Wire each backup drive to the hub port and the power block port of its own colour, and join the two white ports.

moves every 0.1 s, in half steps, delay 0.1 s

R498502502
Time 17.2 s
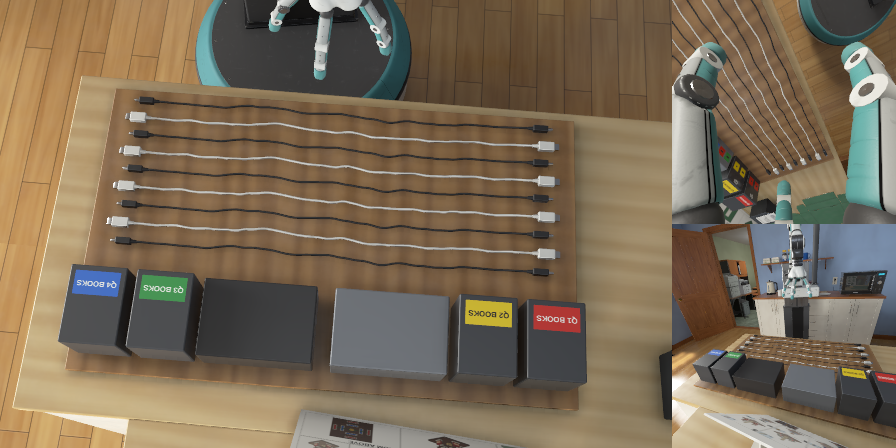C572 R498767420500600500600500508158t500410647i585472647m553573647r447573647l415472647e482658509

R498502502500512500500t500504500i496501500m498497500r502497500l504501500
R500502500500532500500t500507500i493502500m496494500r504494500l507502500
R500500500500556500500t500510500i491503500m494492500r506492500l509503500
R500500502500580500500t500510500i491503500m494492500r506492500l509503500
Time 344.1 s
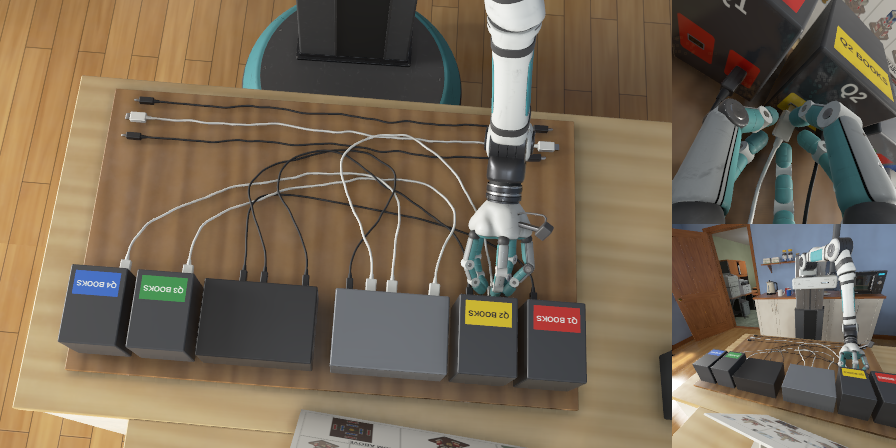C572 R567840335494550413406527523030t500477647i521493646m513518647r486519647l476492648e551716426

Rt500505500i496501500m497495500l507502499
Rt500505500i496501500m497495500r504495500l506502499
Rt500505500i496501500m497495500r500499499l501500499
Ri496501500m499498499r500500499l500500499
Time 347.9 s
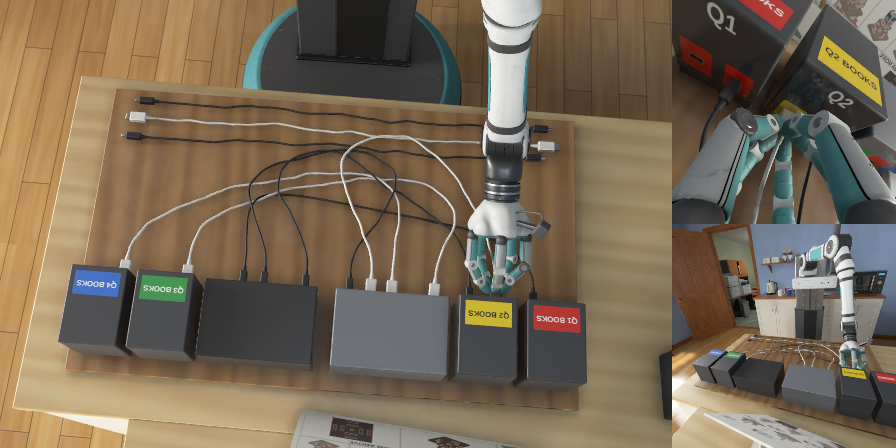C572 R567837335497551414408533522012t500486646i508497642m509510646r490511647l486496646e549713425

R498500498t500484501i519494504m509514501r492513500l485495501
R499500504m508511501r492514501l484494502
R498502511r496507501l491497501
R499500515l497499500
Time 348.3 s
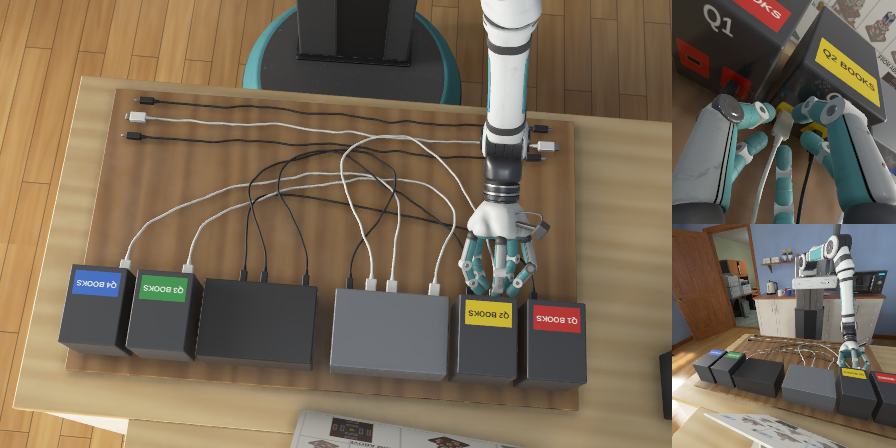C572 R567837334497550413408534522041t500471647i527491647m517522646r483523646l473491646e549713425

R500498518
R501492522r500499500l501500500
R502488526
R500482529
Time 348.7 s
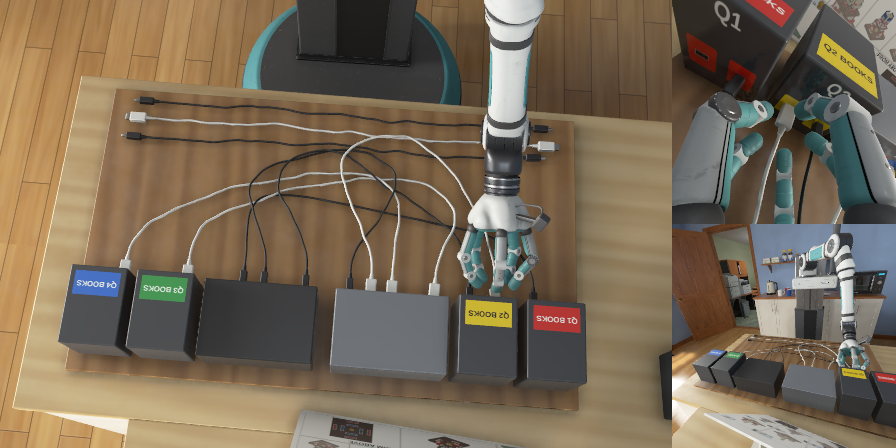C572 R567836338497550413408534522046t500469647i529490647m518525647r481526647l470490646e550711426

R500478529
R500472529
R500466531
R501460535500490500500
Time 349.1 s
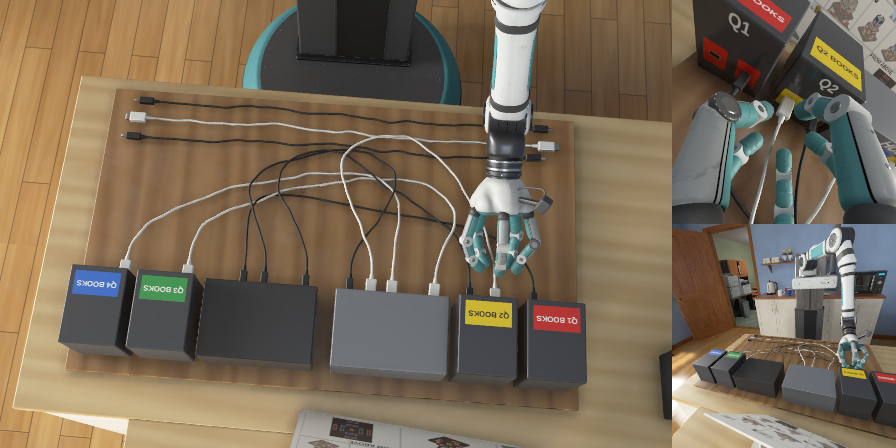C572 R568831344497549413408534522046t500469647i529490647m518525647r481525647l470490647e552705428

R499458535502480502500
R497462533504472501500
R496470531504466501500
R495480534505464503500
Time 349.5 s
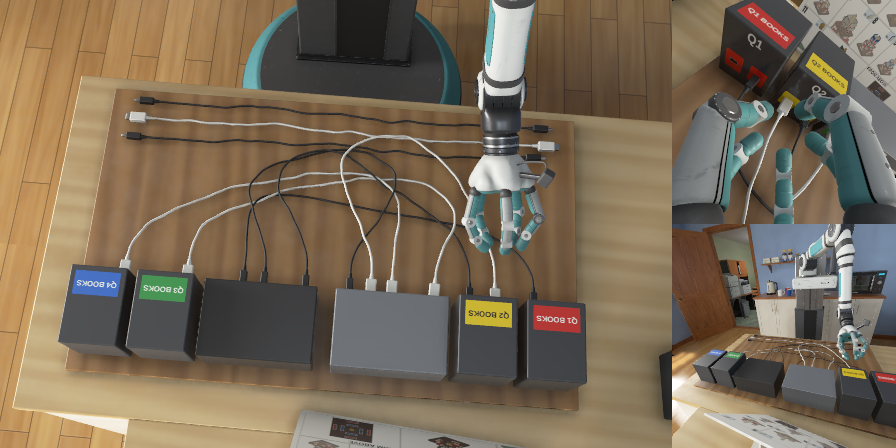C572 R568822351508551414406533511046t500469647i529490647m518525647r481525647l470490647e549694430

R498486537507464503500
R499492541507464503500
R499494541505464503500
R499496541505464503500
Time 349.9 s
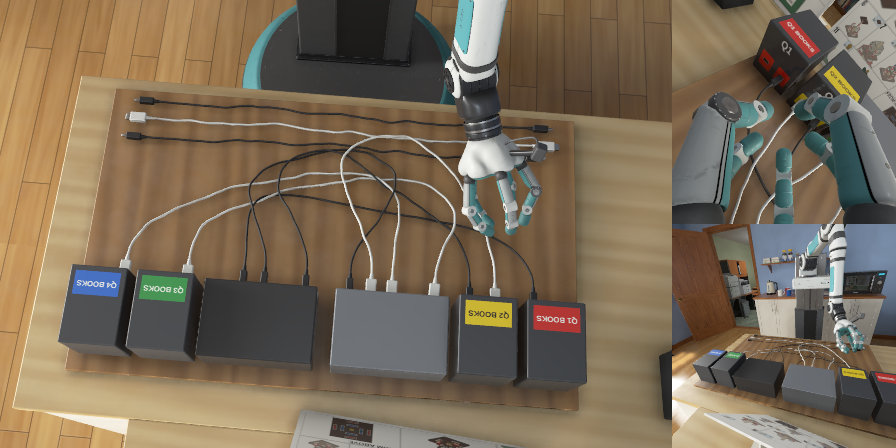C572 R569819359529555421406531487046t500469647i529490647m518525647r481525647l470490647e541686430

R499496541504464501500
R499498541503464503500
R499500541503462503500
R499500541505462503500
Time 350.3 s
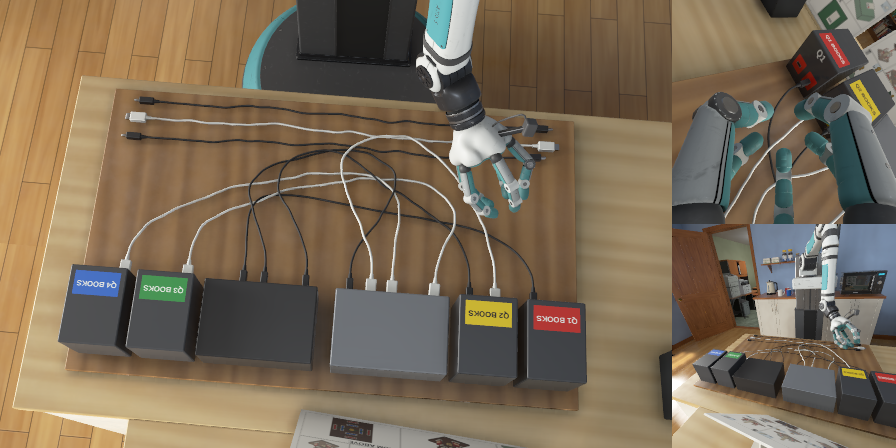C572 R569818368547558433412529463046t500469647i529490647m518525647r481525647l470490647e534683429

R499500541505464503500
R501500541503464505500
R501502541501464506500
R499502541501464504500
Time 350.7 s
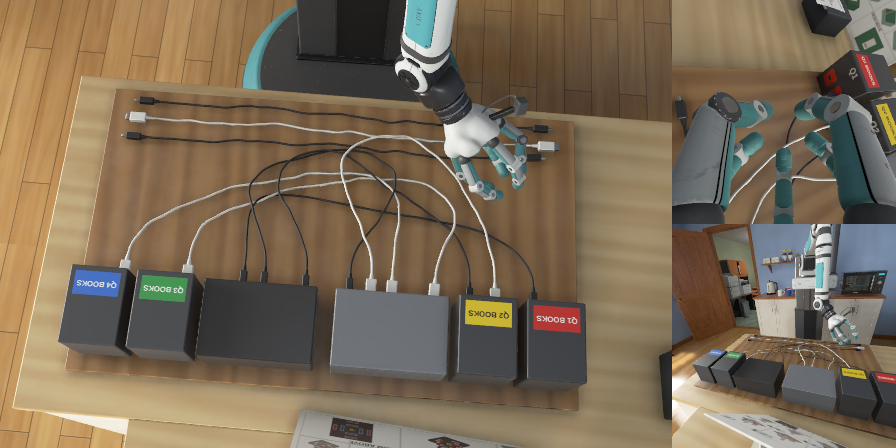C572 R570818377561561449423527442046t500469647i529490647m518525647r481525647l470490647e527680428

R499502541503464503500
R501504541503462505500
R501506541501462506500
R500508539501464504500
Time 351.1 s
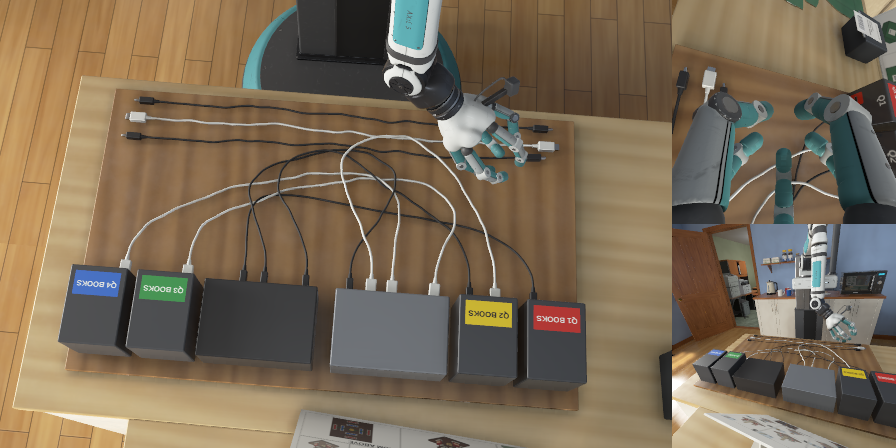C572 R570818386569564468441525424046t500469647i529490647m518525647r481525647l470490647e523679428

R502510538501464504500
R502516536499464506500
R501524533499464506500
R499536525501470504500
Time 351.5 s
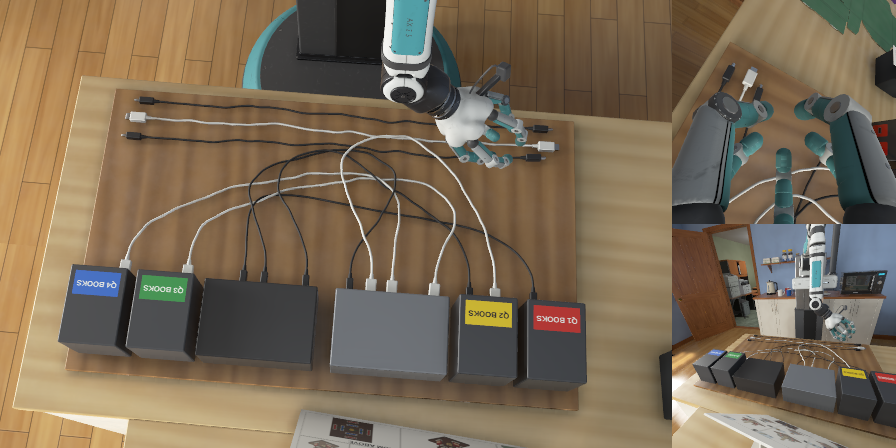C572 R571821394573567487462523410046t500469647i529490647m518525647r481525647l470490647e521680427

R497546515500476502500
R498544509
R498536502500496502500
R500520502
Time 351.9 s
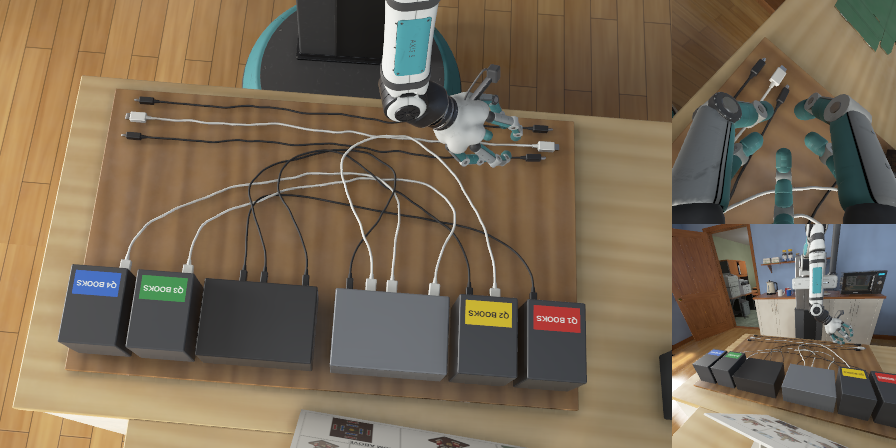C572 R571829398573569500478523405046t500469647i529490647m518525647r481525647l470490647e521688423

hold
hold
hold
R515506501t500504500i497501500m498497500r503497500l503501500
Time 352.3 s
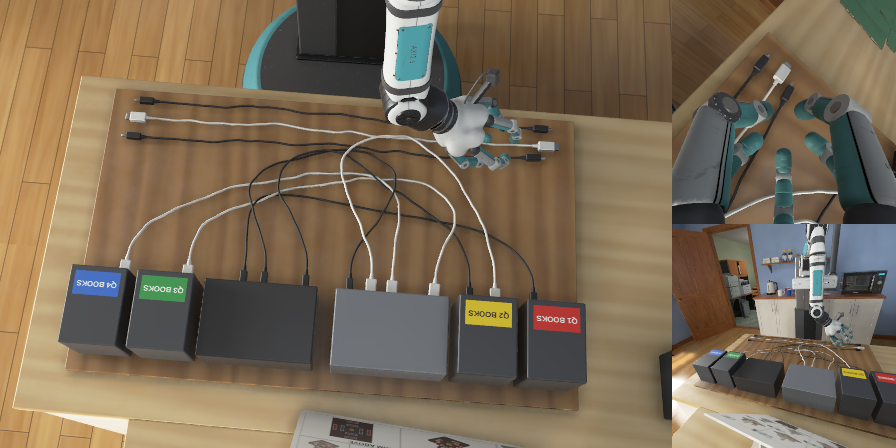C572 R571832398572569500478523405046t500469647i529490647m518525647r481525647l470490647e522690422

R533510501498500500500t500503498i495502498m497496498r503496498l504502498
R549514502t500511496i485505494m491488494r509488494l515505494
R558516502t500501500i499501500m499499500r501499500l502501500
R558520502t500504499i494502498m496495498r504494498l506502498
